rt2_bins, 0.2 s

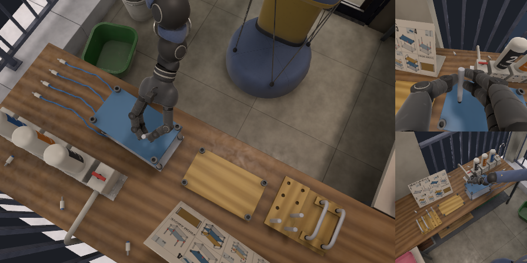R 1002 -160 275, 75 5 -65, 5 -100 -2, 6, tips 0 -16 176, 15 12 178, -15 14 178. Base. Camera 1143 88 1112, -25 -14 -96, -48 88 0

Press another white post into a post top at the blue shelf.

0 131 90 132 127 126 119 255 128 127 129 128 128 128 128 127 128 128 128 128
